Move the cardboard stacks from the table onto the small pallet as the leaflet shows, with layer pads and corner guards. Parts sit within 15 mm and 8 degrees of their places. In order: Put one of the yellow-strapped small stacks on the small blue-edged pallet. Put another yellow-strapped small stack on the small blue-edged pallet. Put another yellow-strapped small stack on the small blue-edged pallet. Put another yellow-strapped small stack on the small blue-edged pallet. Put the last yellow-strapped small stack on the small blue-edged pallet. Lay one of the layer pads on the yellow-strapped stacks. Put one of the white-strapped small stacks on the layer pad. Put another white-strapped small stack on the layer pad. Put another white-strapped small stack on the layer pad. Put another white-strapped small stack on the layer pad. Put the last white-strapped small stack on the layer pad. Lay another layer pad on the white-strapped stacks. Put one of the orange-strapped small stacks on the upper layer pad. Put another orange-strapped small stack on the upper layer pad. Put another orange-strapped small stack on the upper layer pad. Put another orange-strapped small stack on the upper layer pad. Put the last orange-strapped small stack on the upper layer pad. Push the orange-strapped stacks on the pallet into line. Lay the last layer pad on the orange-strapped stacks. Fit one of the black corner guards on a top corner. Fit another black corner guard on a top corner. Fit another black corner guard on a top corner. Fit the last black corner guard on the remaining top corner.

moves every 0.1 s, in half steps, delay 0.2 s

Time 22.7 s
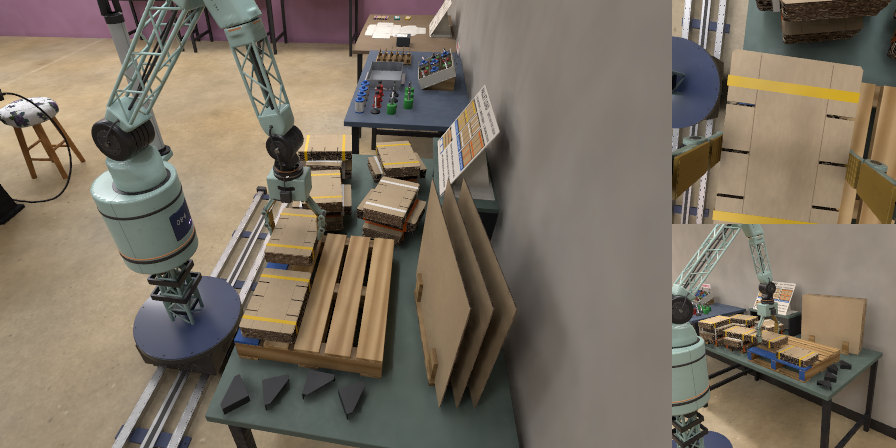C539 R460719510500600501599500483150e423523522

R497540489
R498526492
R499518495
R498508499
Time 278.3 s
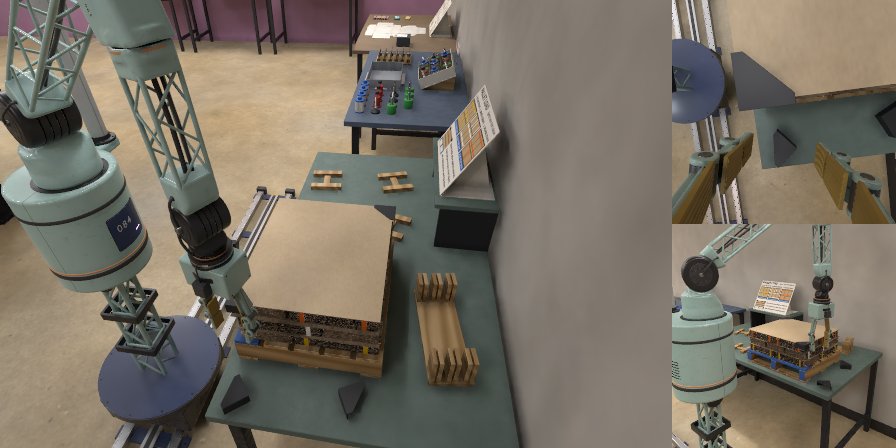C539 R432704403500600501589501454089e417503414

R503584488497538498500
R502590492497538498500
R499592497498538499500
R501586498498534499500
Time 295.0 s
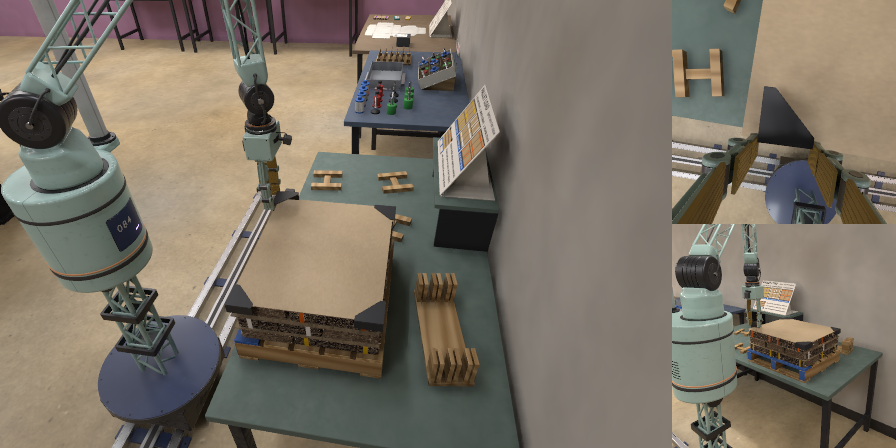C539 R441690527500600499486499401072e425488523

R495500520
hold
hold
hold
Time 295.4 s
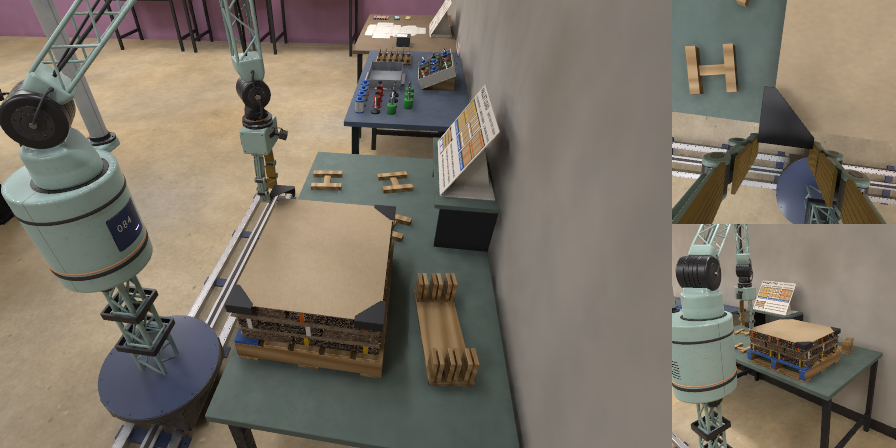C539 R437691537500600500482500402072e423489532

R500512500500500500500
R500524500
R503536499
R502540497
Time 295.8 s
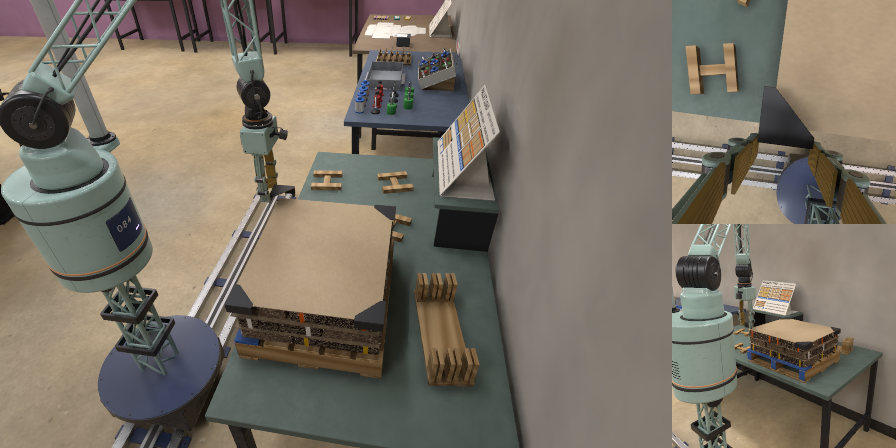C539 R437691537500600500483500402072e423490532

R504534493501500498500
R506524490
R506514490
R506510494
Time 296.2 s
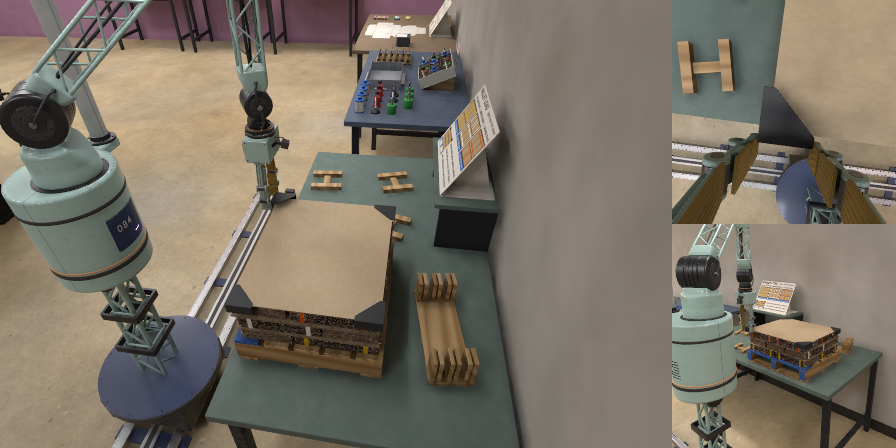C539 R438699536500600500483500402072e430497533

hold
R500502500500500500517
hold
hold
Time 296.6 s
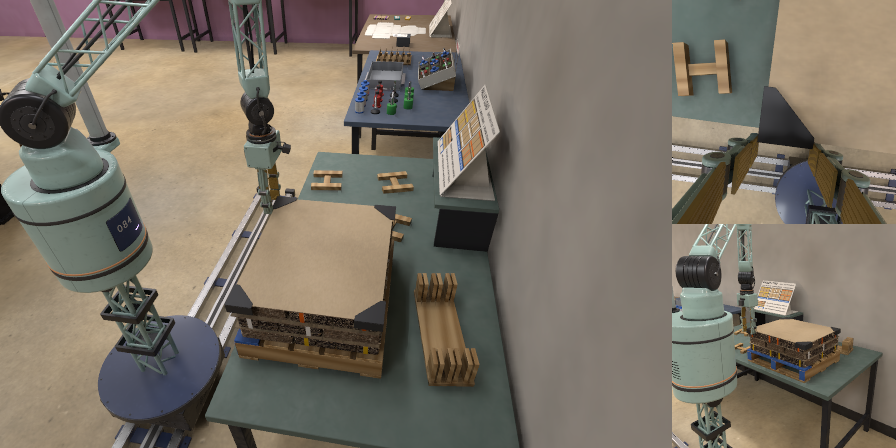C539 R439702535500600500483500402072e432499532

hold
hold
hold
R499490502
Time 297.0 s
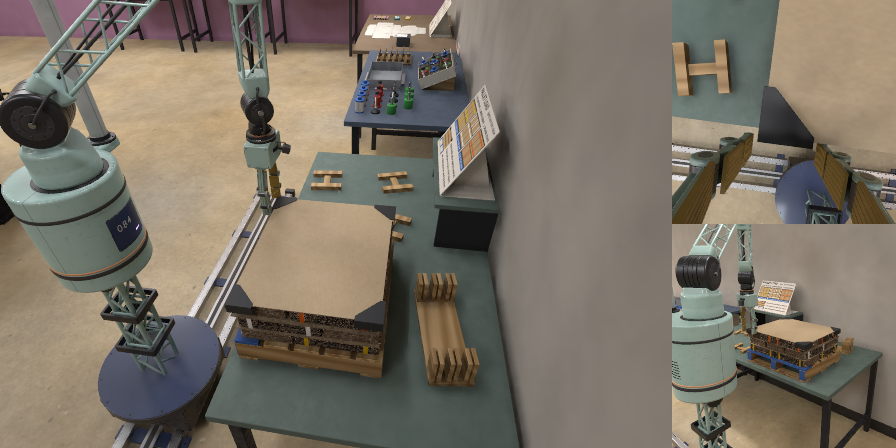C539 R439702535500600500482500402089e432499532

R498476503
R494458506
R494446510500500500516
R491442511
R491444511500500500537
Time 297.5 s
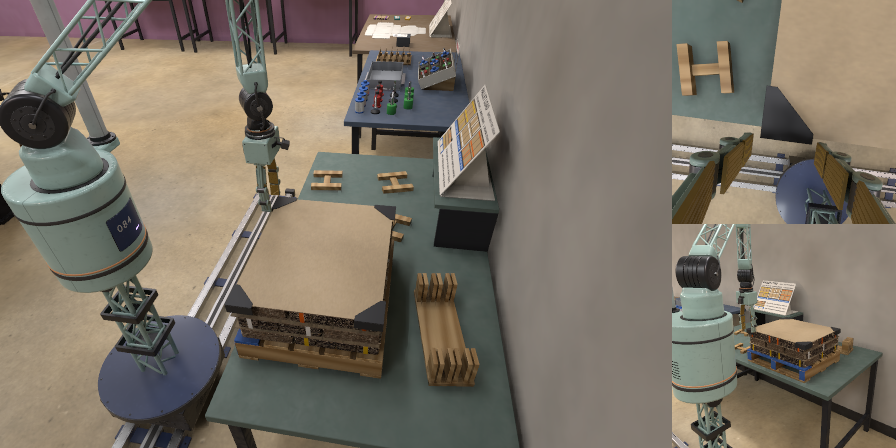C539 R438697536500600500482500402089e428495532

R491440511
R490432513499500502538
R489430514
R492436514499500502515
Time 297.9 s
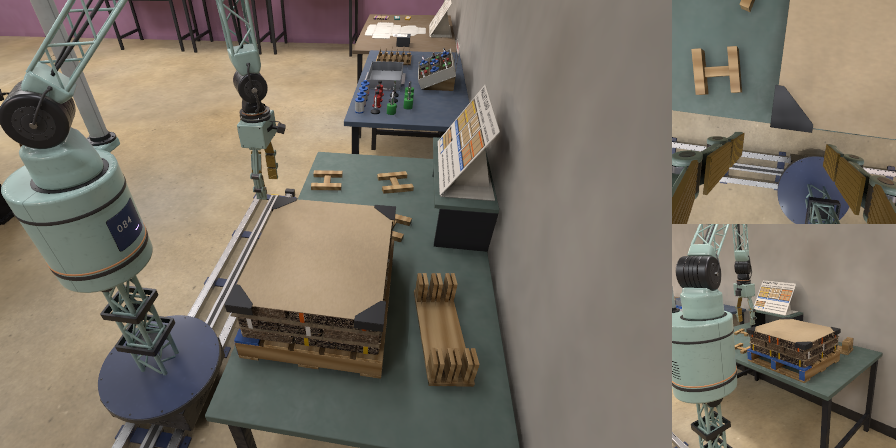C539 R436684538501600500482501402120e417483531

R495454509
R497470505
R499488502
hold
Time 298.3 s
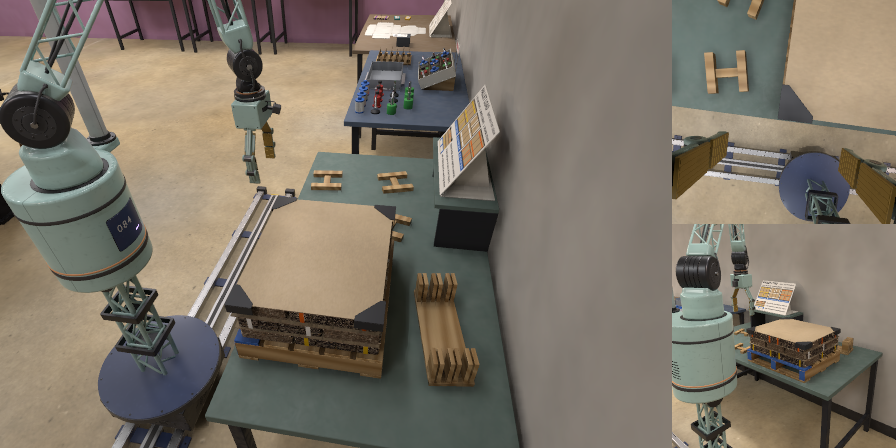C539 R434671541501600500482500402150e405472529

hold
hold
hold
hold
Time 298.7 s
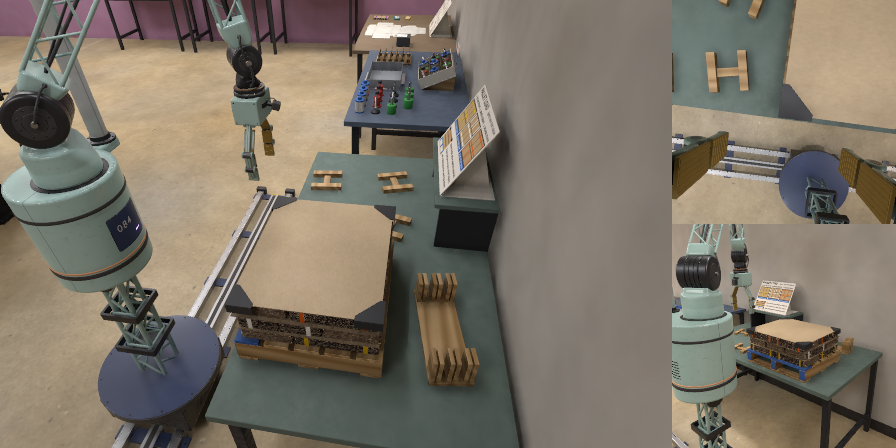C539 R434669541501600500482500402150e403471529

hold
hold
hold
hold
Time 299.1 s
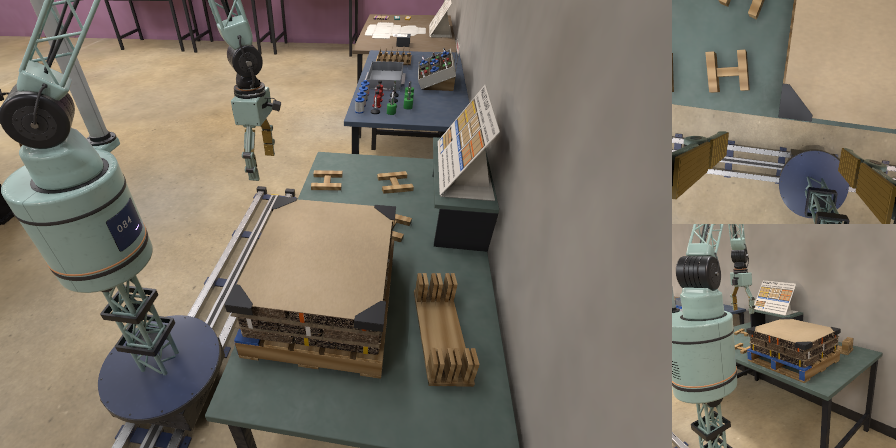C539 R434669541500600500482500402150e403471529

hold
hold
hold
hold
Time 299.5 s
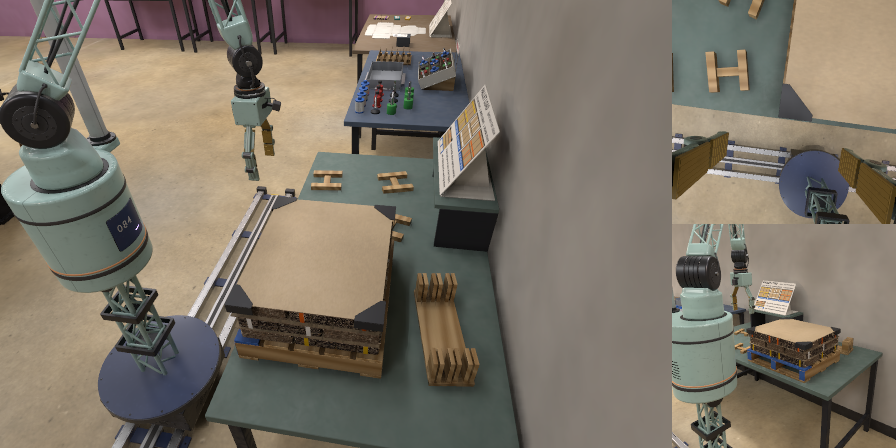C539 R434669541500600500482500402150e403471529

done
